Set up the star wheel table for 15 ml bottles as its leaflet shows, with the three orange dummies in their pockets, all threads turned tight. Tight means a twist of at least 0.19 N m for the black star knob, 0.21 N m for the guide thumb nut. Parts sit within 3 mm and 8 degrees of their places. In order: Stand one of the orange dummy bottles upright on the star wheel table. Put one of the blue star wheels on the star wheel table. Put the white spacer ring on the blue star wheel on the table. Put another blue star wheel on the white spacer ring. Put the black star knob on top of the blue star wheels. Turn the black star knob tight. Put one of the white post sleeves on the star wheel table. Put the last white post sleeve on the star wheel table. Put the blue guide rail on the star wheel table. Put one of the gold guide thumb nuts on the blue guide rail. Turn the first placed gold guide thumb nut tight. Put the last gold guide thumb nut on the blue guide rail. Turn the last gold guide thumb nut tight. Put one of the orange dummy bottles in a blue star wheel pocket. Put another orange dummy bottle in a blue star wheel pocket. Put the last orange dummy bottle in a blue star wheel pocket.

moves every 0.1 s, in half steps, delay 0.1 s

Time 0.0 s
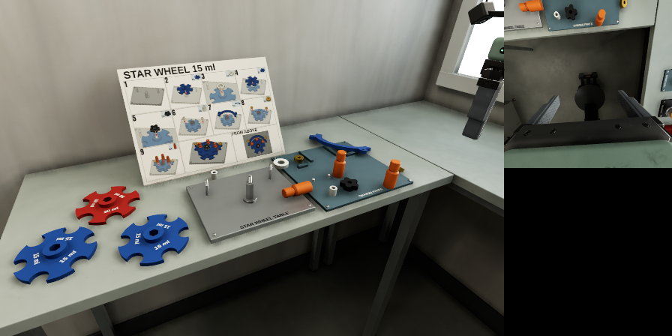C531 R591545354500600500591500541110e623466272

hold
B502500505
B509500517
B517500533
B525499548
B530498559
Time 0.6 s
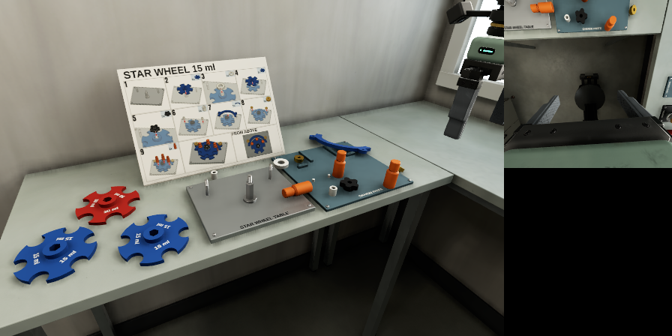C531 R581545355500600500588500547110e620466274

B533498565
B533496567
B531493564
B527493557
B521494545
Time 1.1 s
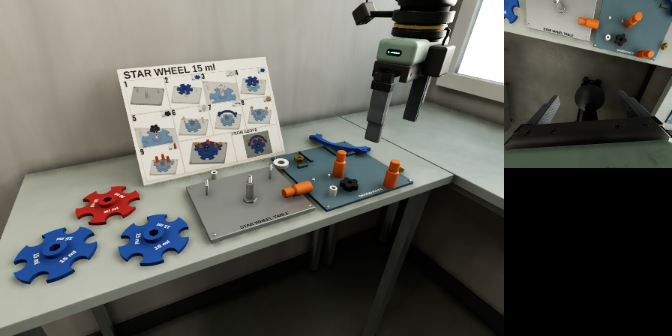C531 R549545355500600500574500567110e606466286

B513496530
B505498514
hold
hold
hold
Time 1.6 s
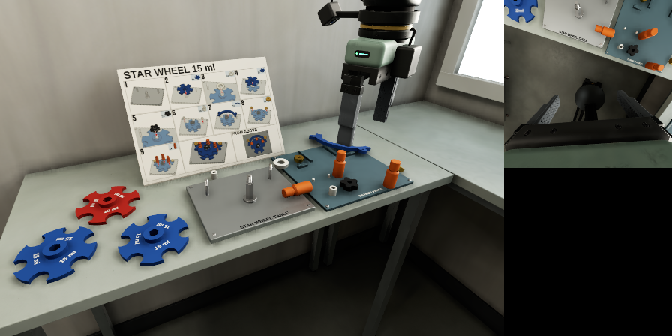C531 R540545353500600500568500573110e601466289

hold
hold
hold
R496510509498492496460
R494522522493482492460
R486540542490466485460
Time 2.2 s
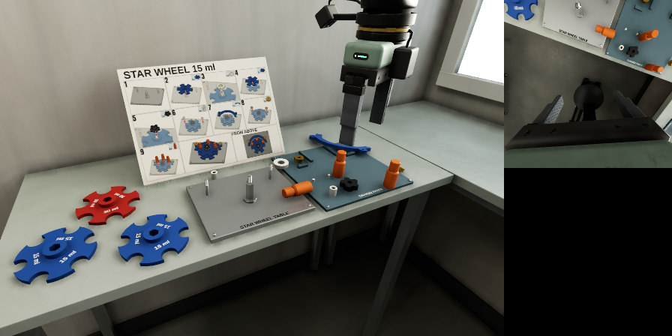C531 R539547354502600499565500576081e600467290

R481556558487450480478
R478568569486442474500
R476570572488440470500
R475572575493438470500
R476572577497436470500
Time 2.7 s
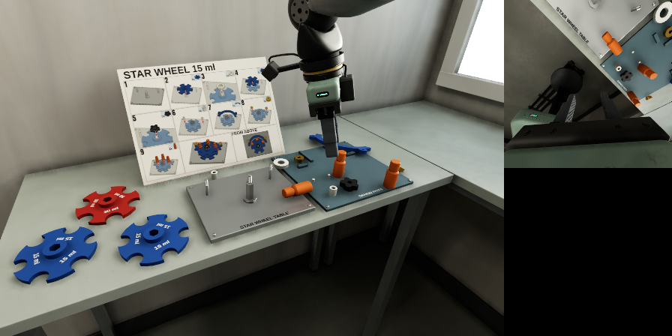C531 R534563371527596494521500598047e580480310

R478572576501436468500
R475570575505438468500
R475568568508444473500
R480562556508452477500
R490550535507470487500
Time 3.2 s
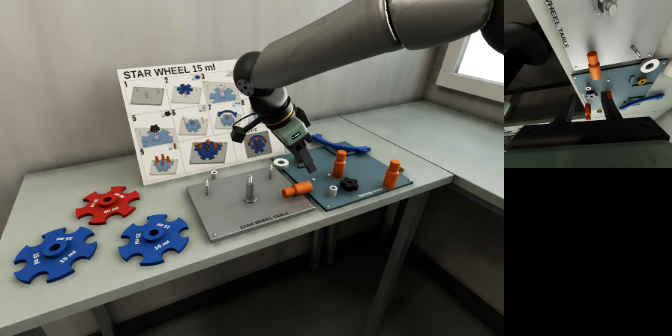C531 R527583391550584518465501594047e561501322

R494538515504488495500
R499518503
hold
R500500500
hold
hold
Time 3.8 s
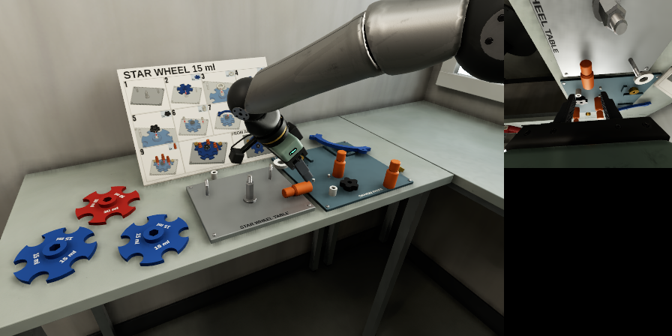C531 R526589394552582525457500590047e557506323

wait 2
R500514500
R498526501
R498534501
R499536503
R501536502
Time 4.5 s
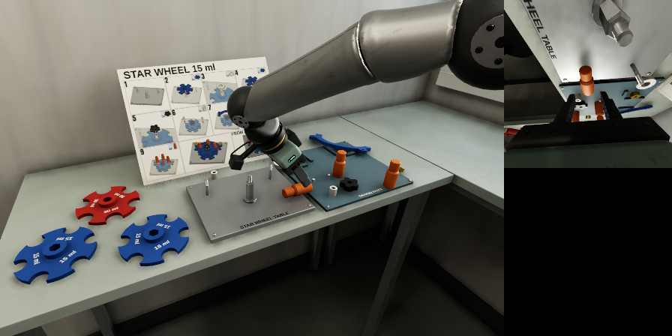C531 R526594394552582525457500590047e556509324

R500532500
R500520500
R500512500
hold
hold
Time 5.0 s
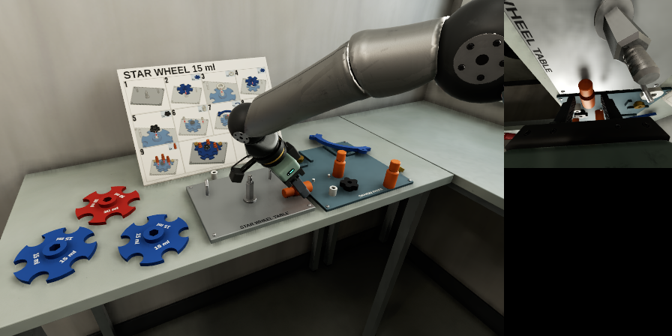C531 R526601395552582525457500590047e555512325

R500500500500500500460
R500500500500500500460
R500500500500500500460
R500500500500500500490
R500500500500500500490
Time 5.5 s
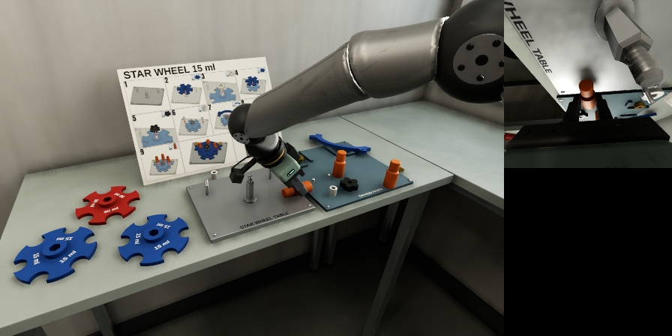C531 R526601395552582525457500590027e555512325

R500500500500500500490
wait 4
R500486500499500503500
R499472498498502505500
R499466494493510520500
R500472491485516535500
R501484490481518544500
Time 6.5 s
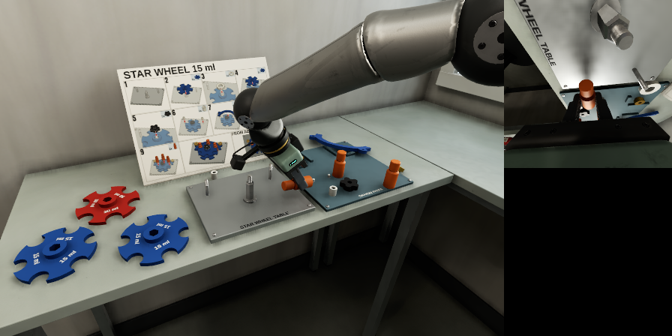C531 R526596394544588519461499592027e558508325

R498494488481520549500
R496496489484520550500
R498494488487520551500
R498496488489520551500
R497496490491520550500
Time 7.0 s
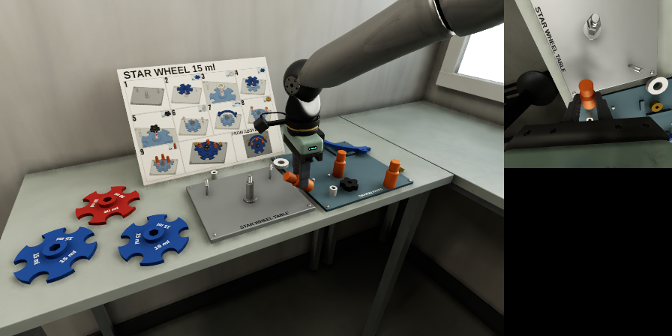C531 R526594391506600502478500597027e577495330

R497496490493520549500
R497496490494520551500
R497494490496520552500
R499494489499520553500
R499494489501520552500
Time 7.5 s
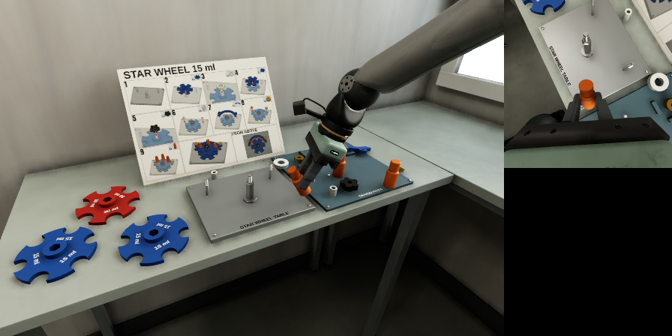C531 R525593388455589500499500600027e598488333

R500496491501520552500
R498500492504518550500
R499502494507518546500
R500504496505512534500
R500512500502506517500
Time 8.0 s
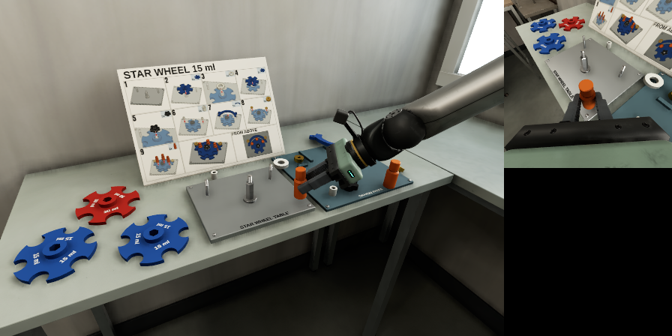C531 R525593386422561514517500598027e634501347

R497516499501502506500
hold
hold
hold
hold
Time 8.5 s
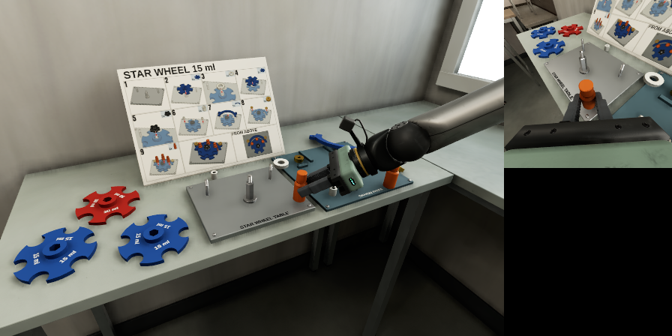C531 R524595386420557515519500598027e644512352

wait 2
R500504500
R500508500
R500510500
R500510500
R500508500
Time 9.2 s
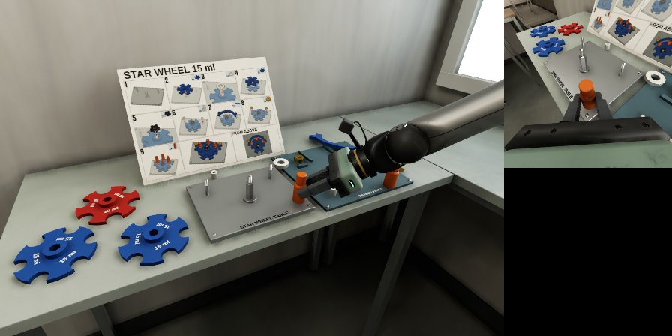C531 R524596386420558515519500598027e644513353

hold
R502502499
hold
R500500500
hold
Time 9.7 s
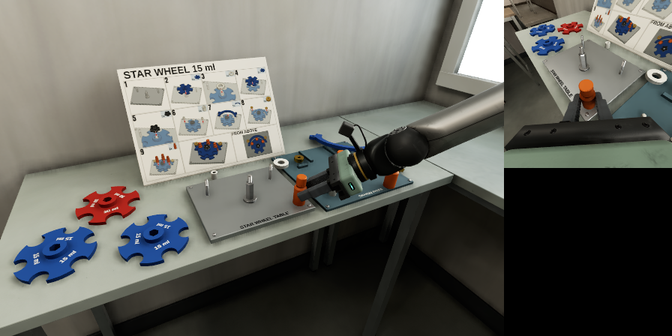C531 R525598385420557515519500598027e644515353

hold
R500500500500500500525
hold
hold
hold
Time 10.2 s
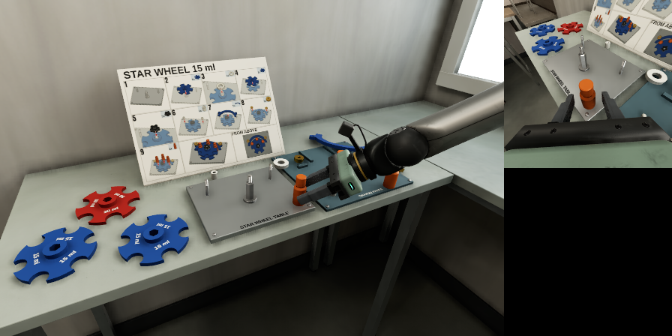C531 R524598385420558515519500598052e644515353

hold
hold
R500486500
R500466500
R500438500
R496420497499500498506
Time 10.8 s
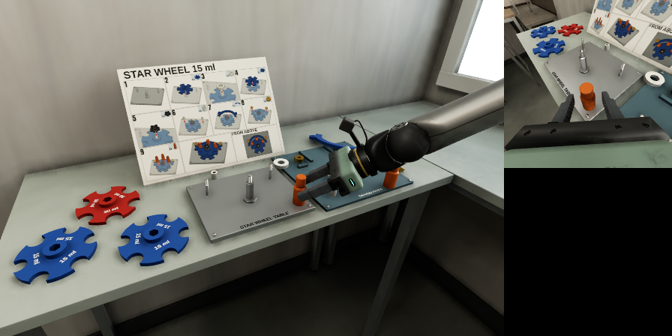C531 R524594386420558515519500598052e643511352

R472432490498502492500
R444456480497504486500
R425486475497508481500
R419506473496510480500
R418516474496510480500
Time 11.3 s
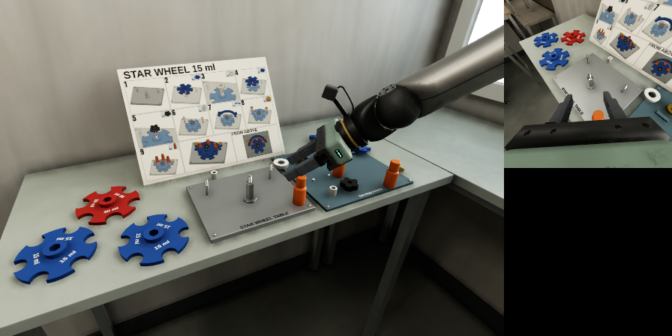C531 R514580382426565516522500598058e623489338

R420516475494508481500e368478446
R421514472494508481500e378492448
R421516472496508480500e382500446
R418516470496510480500e385510444
R416518471493510479500
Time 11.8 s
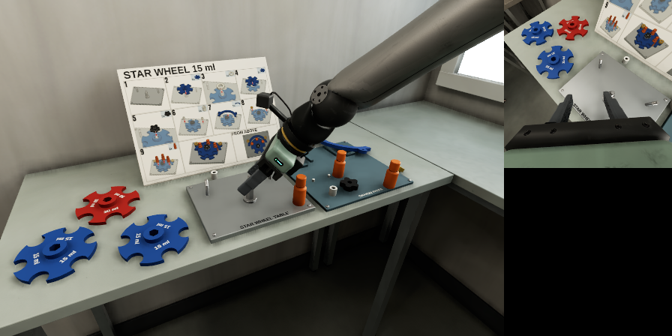C531 R492584375441579518529500596058e588484324

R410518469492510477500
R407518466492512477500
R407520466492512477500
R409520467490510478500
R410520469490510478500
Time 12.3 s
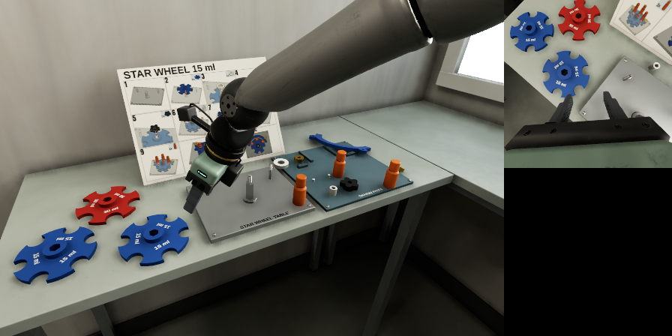C531 R468589366461590517539500592058e558496310

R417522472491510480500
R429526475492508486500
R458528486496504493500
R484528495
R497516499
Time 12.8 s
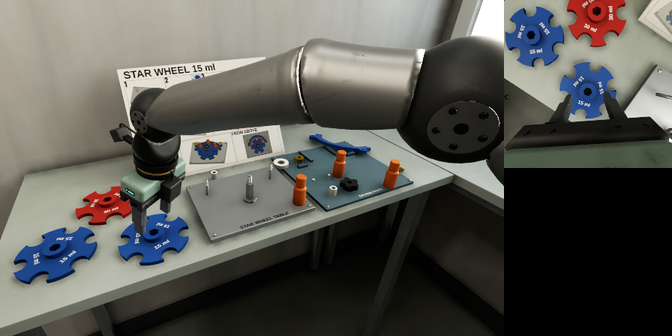C531 R449596360477597512546500589058e539520309

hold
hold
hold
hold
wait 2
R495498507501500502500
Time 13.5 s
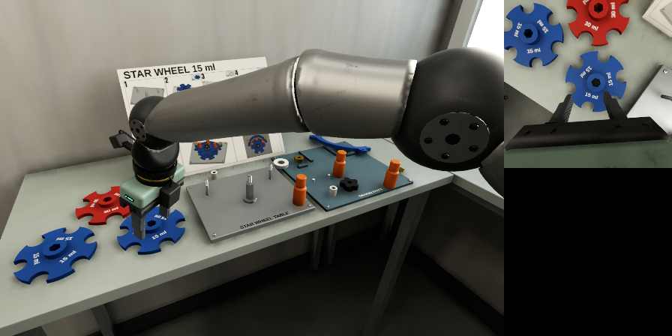C531 R448598359477596512545500589058e539521309

R489494517502502504500
R483490532504504507500
R480490538506504511500
R484500529505502509500
R492512514
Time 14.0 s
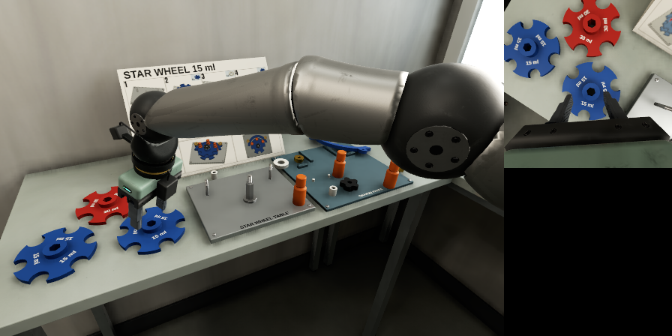C531 R445596365472595515547500588058e538525311

R496512505501500502500
hold
hold
hold
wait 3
R500510500
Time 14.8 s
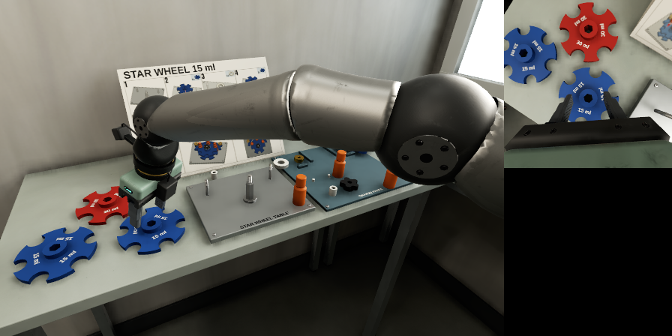C531 R444598367470594516548500588058e538527312

R499522498
R499528498
R502526499
R500518500
R500510500
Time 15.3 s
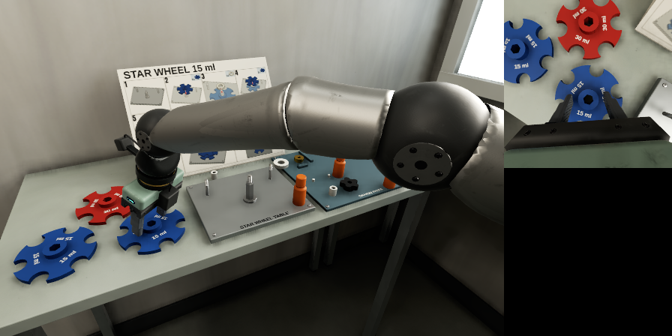C531 R444604367470594516548500588058e537529312

hold
hold
R500500500498500501460
R500500500498500501460
R500500500500500500460
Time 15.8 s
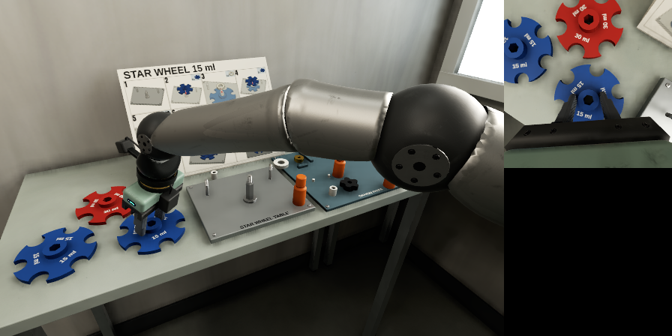C531 R444605367470594516548501588039e537530313

R500500500500500500490
R500500500500500500490
R500500500500500500490
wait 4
R500482500
R504462503
R518434508500502500500
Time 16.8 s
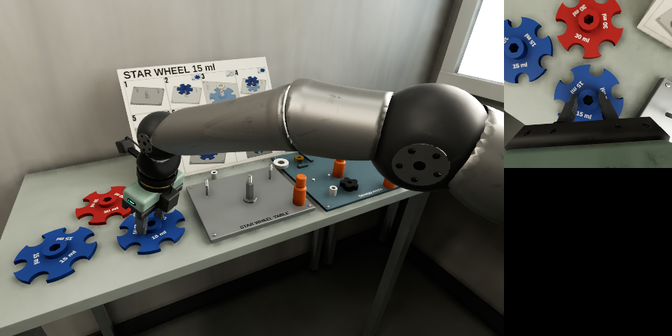C531 R444603367470594516548501588039e538529313

R536420517500506500500
R562426526500510500500
R583448535500514500500
R595464542500516500500
R598472542499516498500
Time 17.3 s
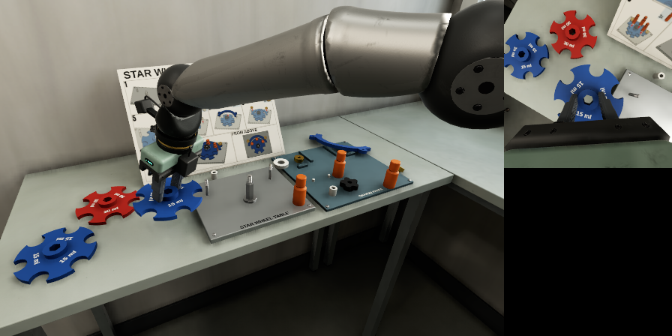C531 R456586373471594518554501584039e546511312

R599476544499516498500
R598476542500516500500
R598476542500516500500
R593480538500514500500
R574496531499512498500
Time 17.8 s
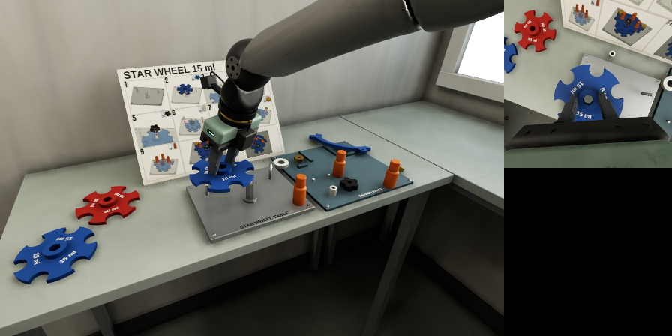C531 R484579384474594522566501575039e561494312

R551514522499508498500
R525526512500504500500
R509526504
R500518500
hold
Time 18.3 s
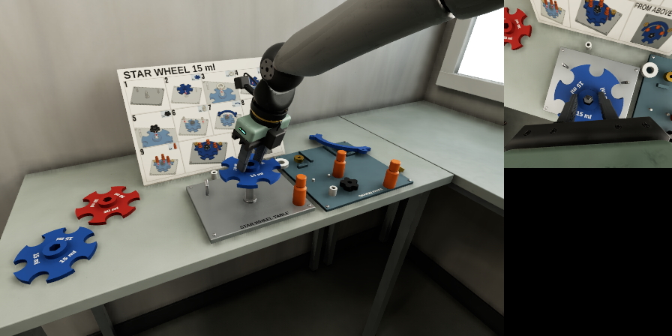C531 R496582390475594524571501571039e566491314

hold
hold
hold
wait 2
R500510500
R500520500
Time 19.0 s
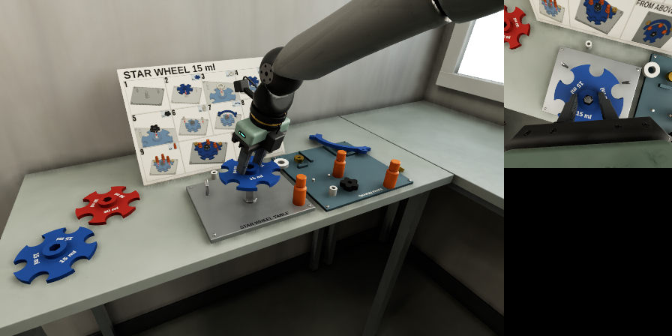C531 R496584390475594524571501571039e565491314

R500526500
R502526499
R502524499
R500524500
R500528500
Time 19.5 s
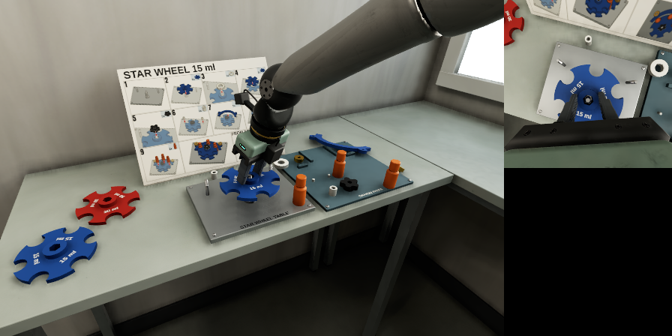C531 R496590390475594524571501571039e564493316

R500534500
R500534500
R500530500
R502522499
R502514499
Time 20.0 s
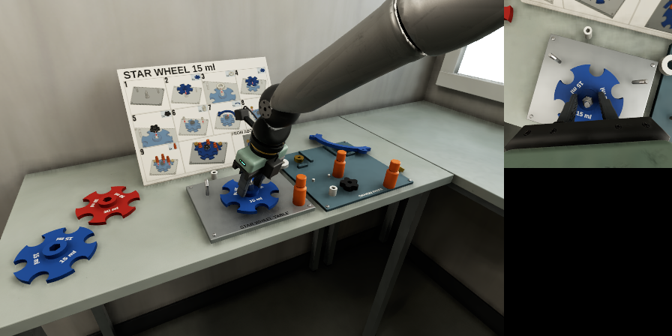C531 R495599390475594524571501571039e562497318

hold
hold
R500502500500500500512
hold
hold
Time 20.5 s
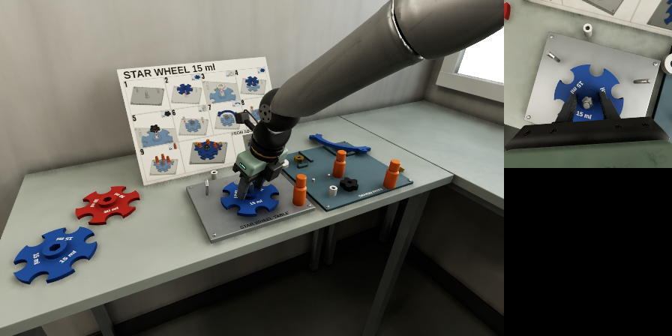C531 R496600390475594524571501571043e561498318

hold
hold
hold
R500486500
R500468500
R502440504e509480484
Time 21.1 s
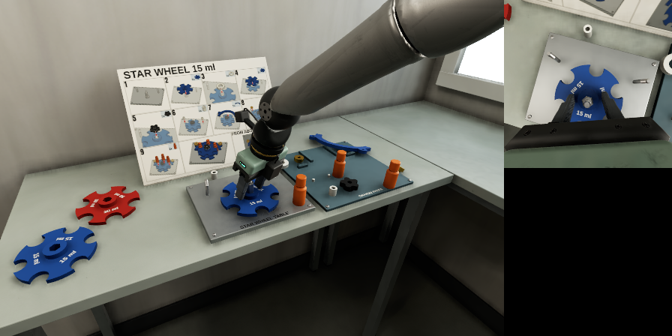C531 R496598390475594524571501571051e562497318

R506424511499496498511
R516426530499486498500
R530444554496476497500
R539478572496468497500
R542510577498464496500
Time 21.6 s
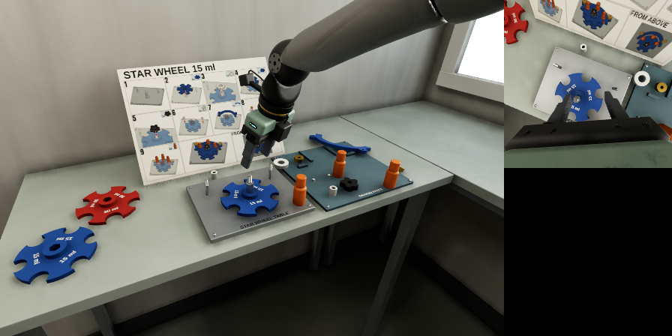C531 R500581398474595519561501579062e568493320

R544528581498462496500
R544532581498462496500
R544534581500464496500
R543534579500464496500
R539536572500468496500
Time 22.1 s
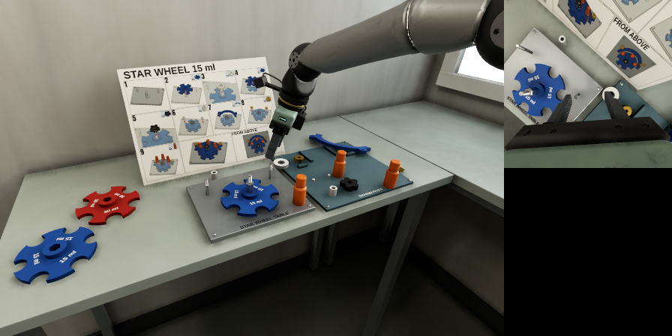C531 R512589420473596508529500596062e575508340

R532536560500474496500
R518534533501484497500
R506532511
R500516500
R500506500
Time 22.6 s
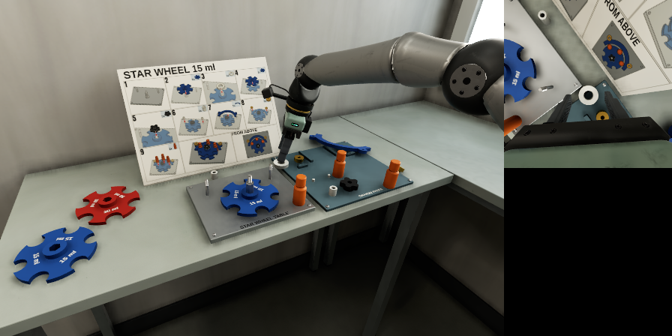C531 R518598431475597503513500599062e577525351

hold
hold
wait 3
R498512501
R496522500
R497528499
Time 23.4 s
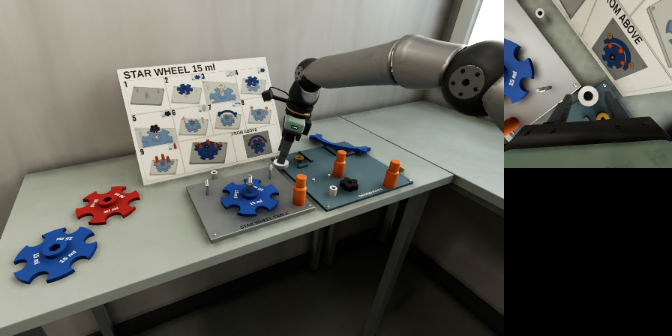C531 R518600431475597504513500599062e577525351

R500524500
R501516502
R500510500
hold
R500502500
